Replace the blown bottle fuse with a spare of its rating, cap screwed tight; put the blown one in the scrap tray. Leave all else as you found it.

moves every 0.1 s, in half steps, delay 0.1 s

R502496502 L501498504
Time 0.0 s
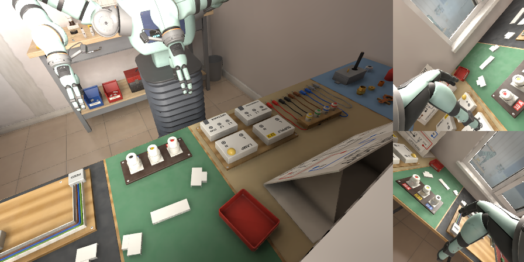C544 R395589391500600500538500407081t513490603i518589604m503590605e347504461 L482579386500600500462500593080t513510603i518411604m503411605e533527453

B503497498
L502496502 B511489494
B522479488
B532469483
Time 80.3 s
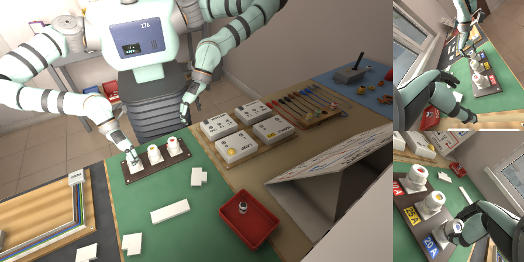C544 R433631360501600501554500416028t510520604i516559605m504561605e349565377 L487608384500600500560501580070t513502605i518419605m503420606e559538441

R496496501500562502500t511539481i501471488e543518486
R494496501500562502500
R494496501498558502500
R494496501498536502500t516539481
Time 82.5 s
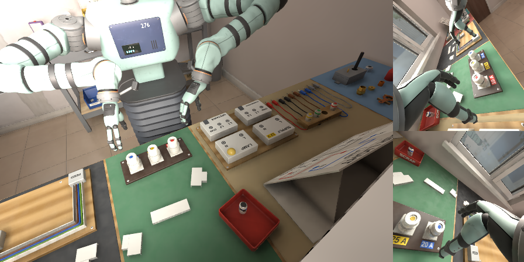C544 R427605369500600499501499400081t512491603i518588605m503590605e356550374 L487608384500600500560501580070t513502605i518419605m503420606e559538441

R469470549m501500500
R482484529501500504500t501499500
hold
hold
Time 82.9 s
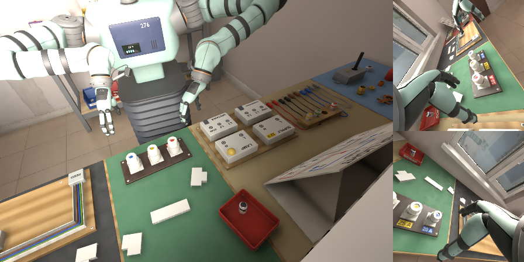C544 R424602374499600500501500400081t513489603i517588605m504590605e354545374 L487608384500600500560500580070t513502605i518419605m503420606e559538441

R500498502
hold
hold
hold
hold
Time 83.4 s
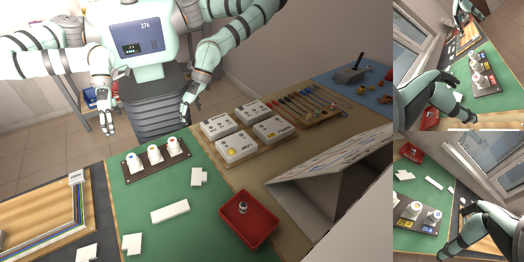C544 R424602374499600500501500400081t513489603i517588605m504590606e354545374 L487608384500600500560501580070t513502605i518419605m503420606e559538441

hold
hold
hold
hold
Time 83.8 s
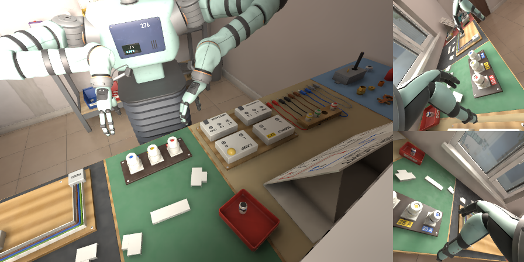C544 R424602374499600500501500400081t513489603i517588605m504590606e354545374 L487608384500600500560501580070t513502605i518419605m503420606e559538441

hold
hold
hold
hold
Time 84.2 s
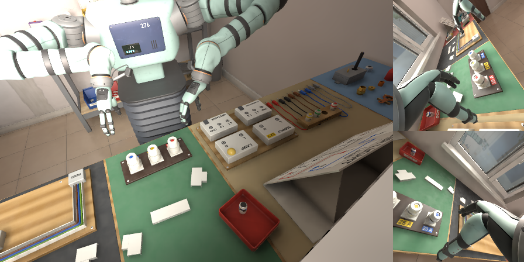C544 R424602374499600500501500400081t513489603i517588605m504590606e354545374 L487608384500600500560501580070t513502605i518419605m503420606e559538441

done
